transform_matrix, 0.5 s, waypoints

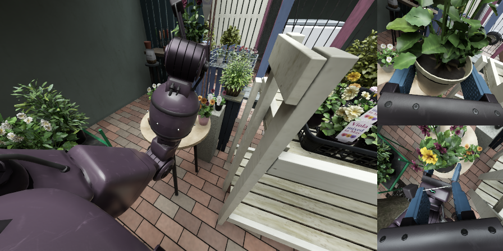R 628 185 1288, 26 49 -83, 76 -64 -14, 39. L 669 246 1143, 91 38 -14, 40 -91 10, 74. Camera 272 40 1239, 65 36 -67, 48 -88 0
right matrix: 0.602 0.755 0.258 0.628 0.590 -0.639 0.493 0.185 0.537 -0.145 -0.831 1.288; gripper: 0.039
left matrix: 0.089 0.396 0.914 0.669 0.146 -0.913 0.382 0.246 0.985 0.100 -0.139 1.143; gripper: 0.074

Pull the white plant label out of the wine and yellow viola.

right matrix: 0.602 0.755 0.258 0.628 0.590 -0.639 0.493 0.185 0.538 -0.145 -0.831 1.287; gripper: 0.035
left matrix: 0.078 0.464 0.883 0.684 0.156 -0.880 0.448 0.281 0.985 0.103 -0.141 0.949; gripper: 0.069
